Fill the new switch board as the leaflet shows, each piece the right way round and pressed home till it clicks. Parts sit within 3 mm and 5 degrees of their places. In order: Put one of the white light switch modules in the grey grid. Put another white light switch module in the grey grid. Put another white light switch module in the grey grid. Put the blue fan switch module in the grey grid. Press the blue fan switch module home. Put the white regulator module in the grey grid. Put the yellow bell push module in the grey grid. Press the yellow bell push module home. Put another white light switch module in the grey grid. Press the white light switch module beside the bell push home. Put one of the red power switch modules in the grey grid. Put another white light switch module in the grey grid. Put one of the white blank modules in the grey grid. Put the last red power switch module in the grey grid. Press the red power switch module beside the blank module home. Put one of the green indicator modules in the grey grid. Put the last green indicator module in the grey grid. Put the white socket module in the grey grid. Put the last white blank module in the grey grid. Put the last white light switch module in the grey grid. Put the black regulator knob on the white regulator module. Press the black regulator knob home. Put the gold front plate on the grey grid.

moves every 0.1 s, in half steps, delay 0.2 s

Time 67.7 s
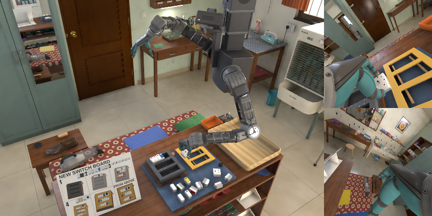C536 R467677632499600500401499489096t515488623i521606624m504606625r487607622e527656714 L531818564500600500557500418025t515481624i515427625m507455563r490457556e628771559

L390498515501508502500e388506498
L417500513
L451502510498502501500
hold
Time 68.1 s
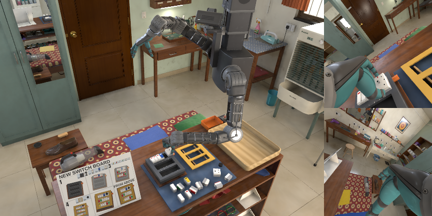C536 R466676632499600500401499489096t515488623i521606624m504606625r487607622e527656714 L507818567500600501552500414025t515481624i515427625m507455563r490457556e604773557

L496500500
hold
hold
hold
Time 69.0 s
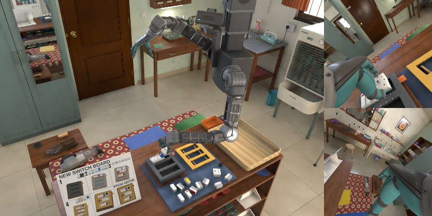C536 R467676632499600500401499489096t515488623i521606624m504606625r487607622e527656715 L505818568500600499552499414025t515481624i515427625m507455563r490457556e602773558

L498520505488500493500
L496520502491500495500
L496520502494500496500
L497516504
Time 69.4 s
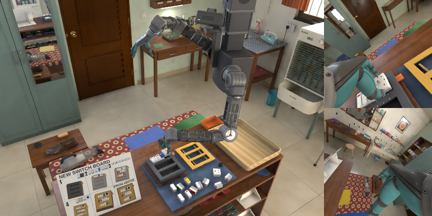C536 R467676632499600500401499489096t515488623i521606624m504606625r487607622e527656714 L505822570506599490552488415025t515481624i515427625m507455563r490457556e600773558

L495510504500500500500
L498508501506500504500t503480495
L503508496512500507500
L506512493512500507500
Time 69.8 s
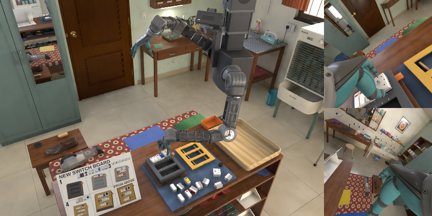C536 R467676632499600500401499489096t515488623i521606624m504606625r487607622e527656714 L504825570507599488552487415026t515481624i516427625m507455563r490457556e599773559

L506514495510500506500
L505512496
L505512497
hold
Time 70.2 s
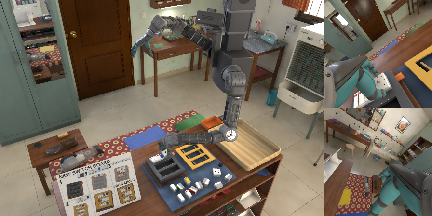C536 R466676632499600500401499489096t515488623i521606624m504606625r487607622e527656715 L505826569501600497552497415026t515482624i516428625m507455563r490457556e602773559

L504510500
Lt502475494i502522494
L504516500t504463488i504533488
L504524500501498497500t504462487i504535487
L507534501t505461487i506535487
L508538503
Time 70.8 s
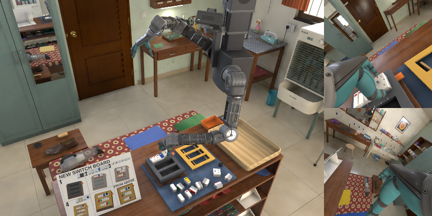C536 R466676632499600500401499489096t515488623i521606624m504606625r487607622e527656715 L505827569501600497552497415025t515482624i514428625m507455563r490457556e602774559

L512536506
L508532503t504462487i506536486
L507530501
L509528500
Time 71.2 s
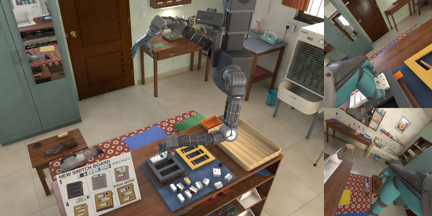C536 R467676632499600500401499489096t515488623i521606624m504606625r487607622e527656715 L505830569501600498552498415025t515482624i514429624m507455563r490457556e602774560

L506518499
L504506500
L504504500
hold
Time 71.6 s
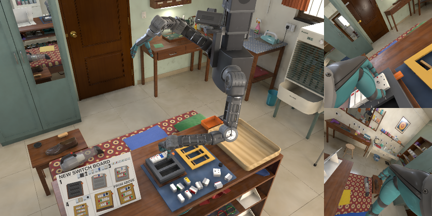C536 R466677632499600500401499489096t515488623i521606624m504606625r487607622e527656715 L505829569501600498552497415025t515482624i515429624m507455563r490457556e601774560

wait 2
Lt502480496i503519495
Lt501500500i500501500
L502502499t500502500i500498500
L504498498t500504500i500496500
L505478496t500509499i500490500m500501503r500501502
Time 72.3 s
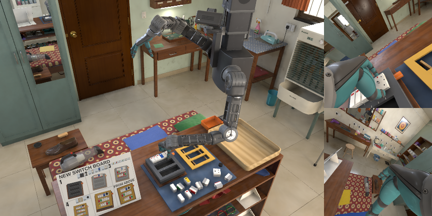C536 R466676632499600500401499489096t515488623i521606624m504606625r487607622e527656714 L505829569502600497552497415027t515483624i515428625m507455563r490457556e601774560

L510456489t500508500i500488500m500501506r500501505
L532454456t500504500i500492500r500501505e530490479
L558468422501502502500i500498501m500500506r500501506e549486468
L574484399t500499500m500500505r500501505e558480464
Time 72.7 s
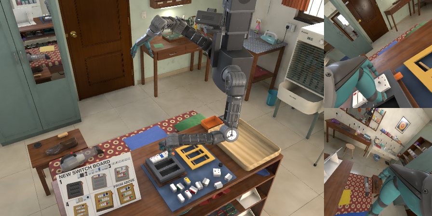C536 R467676632499600500401499489096t515488623i521606624m504606625r487607622e527656714 L506825568502600497553497415039t515491624i515418625m507456566r490458558e602773558

L576496393503502501500i500502500m500501505r500501504e554478465
L576508393503502501500
L575518396503502501500
L572526400t500499500
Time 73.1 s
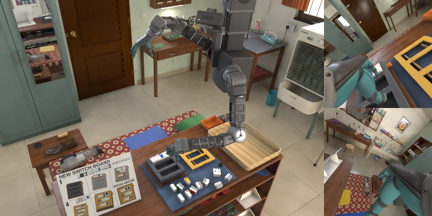C536 R467676632499600499401499489096t515488623i521606624m504606625r487607622e527656715 L522821546501600498551498414040t515491624i515416625m507457573r490460565e616768550

L565532409503500501500
L552532431
L533528453
L516518477
